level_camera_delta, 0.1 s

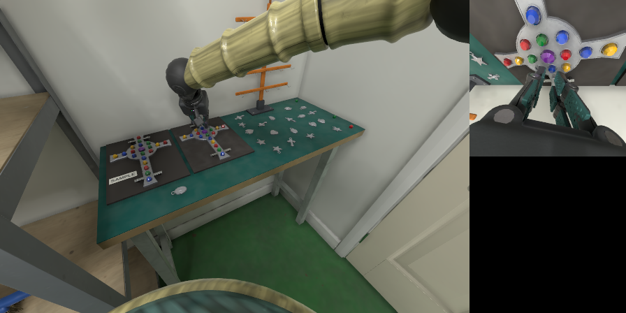R -124 326 601, 1 83 56, -100 0 2, 20. Camera 369, 0 64 77, 100 0 0

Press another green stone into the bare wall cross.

R505488500
